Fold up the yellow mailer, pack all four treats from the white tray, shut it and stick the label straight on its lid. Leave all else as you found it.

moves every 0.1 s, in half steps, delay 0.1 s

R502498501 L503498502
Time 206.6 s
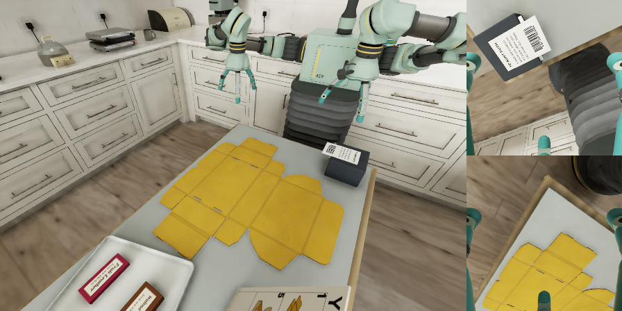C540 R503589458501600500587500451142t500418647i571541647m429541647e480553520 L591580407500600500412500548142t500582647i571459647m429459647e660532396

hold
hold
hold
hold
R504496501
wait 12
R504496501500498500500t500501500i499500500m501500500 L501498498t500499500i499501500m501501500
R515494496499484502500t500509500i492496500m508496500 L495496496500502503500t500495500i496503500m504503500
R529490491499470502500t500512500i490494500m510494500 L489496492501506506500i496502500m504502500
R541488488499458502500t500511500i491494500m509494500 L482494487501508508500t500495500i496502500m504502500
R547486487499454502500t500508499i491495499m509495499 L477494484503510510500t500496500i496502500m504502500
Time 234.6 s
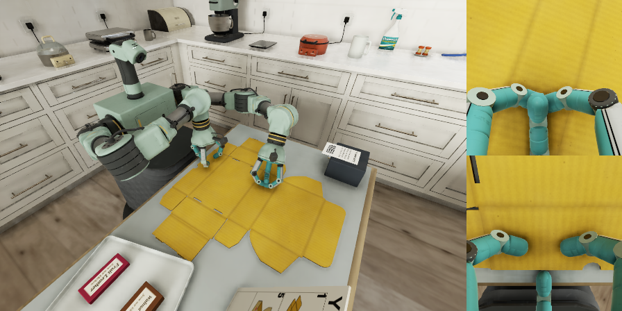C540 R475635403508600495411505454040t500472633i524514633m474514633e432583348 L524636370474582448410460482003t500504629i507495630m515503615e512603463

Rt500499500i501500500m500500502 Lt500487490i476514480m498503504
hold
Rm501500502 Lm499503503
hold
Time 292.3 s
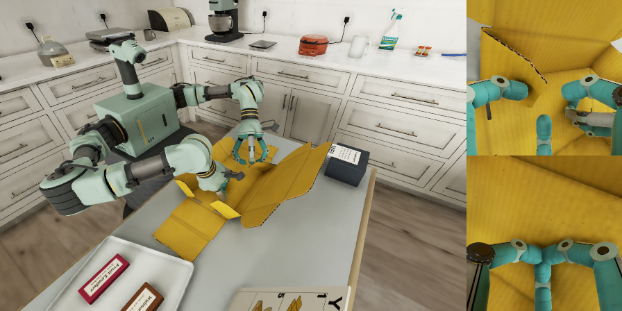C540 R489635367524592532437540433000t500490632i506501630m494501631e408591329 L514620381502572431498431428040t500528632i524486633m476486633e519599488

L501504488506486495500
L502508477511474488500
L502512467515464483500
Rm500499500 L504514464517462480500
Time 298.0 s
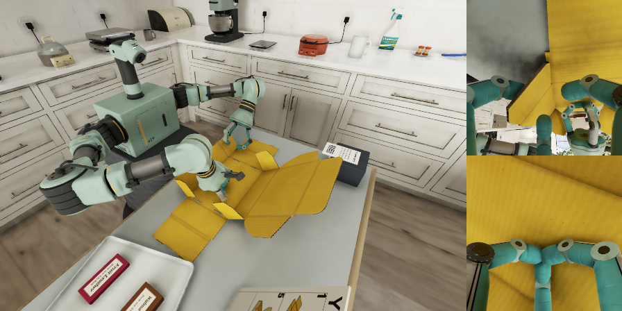C540 R489635367524592532437540433000t500490632i507501630m494501630e408591329 L497628416461577449592528471040t500528632i524486633m476486633e520608512

L512474477491546491500
L510476473491546491500
L509476470492546494500i499500499
L506480467492546494500
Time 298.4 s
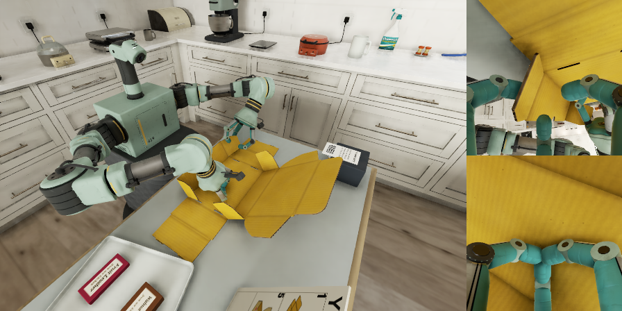C540 R489635367524592532437540433000t500490632i507501630m494501630e408591329 L498624413453577457582520447041t500528632i525486634m476486633e520604503

L502480467492546494500i498501498
L496480458492542494500
L490482446490536493500i497502498
L477486436489530492500
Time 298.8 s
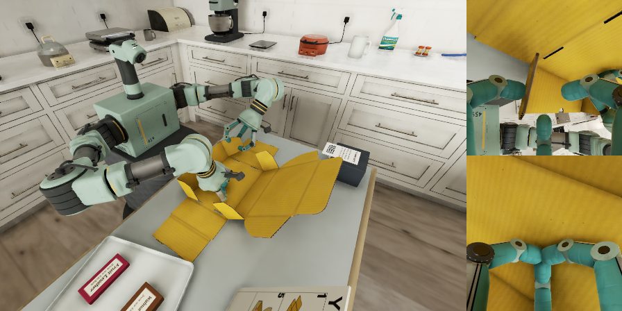C540 R489635367524592532437540433000t500490632i507501630m494501630e408591329 L499620407445576467565515426041t500528632i525485633m476486633e519599491

L466492434486528492500
L461496447483530490500
L460500463478532489500i498501499
L460502481477536488500i498501500
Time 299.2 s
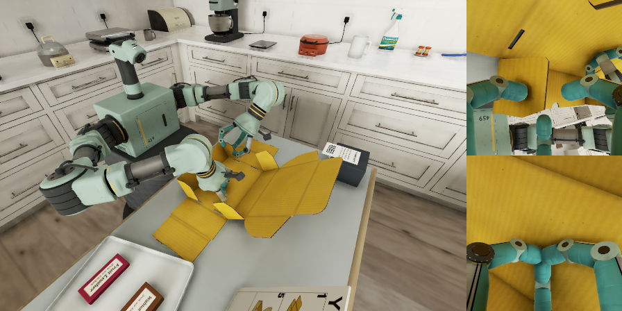C540 R489635367524592532437540433000t500490632i507501630m494501630e408591329 L494619397443577471552506415040t500528632i524486632m476486633e516596479

L458504490477538491500
L456508496483542493500
L454512499488544496500
L453516503494544498500i500500501
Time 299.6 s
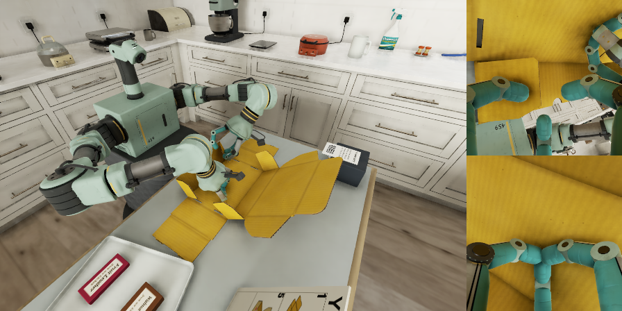C540 R489635367524592532437540433000t500490632i507501630m494501630e408591329 L487619394441577474532492405039t500528632i523487632m476486633e516597475

L460514508497538500500
L485498507503514502500i501500501
L513478507508488503500
L534460505512466504500i501499500
